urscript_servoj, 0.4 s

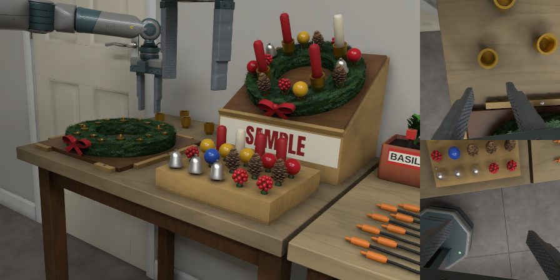R joints -19 124 26 120 -60 77 -140, 457 -393 268, 0 0 -100, 0 -100 0, 128. L joints 90 30 -96 58 -87 85 -131, 774 292 65, 0 0 -100, 36 -93 0, 56. Torso joints 616. Base. Camera 37 -976 358, 60 76 -26, 79 -61 4
servoj([-0.3332, 2.1697, 0.4510, 2.0987, -1.0513, 1.3378, -2.4400]) # right
rq_move(0) # right
servoj([1.5674, 0.5152, -1.6765, 1.0095, -1.5166, 1.4752, -2.2811]) # left
rq_move(144) # left
set_torso([0.616])
set_base([0.000, 0.000, 0.0000])

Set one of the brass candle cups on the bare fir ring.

servoj([1.5741, 0.5262, -1.6879, 1.0481, -1.5653, 1.4299, -2.2479]) # left
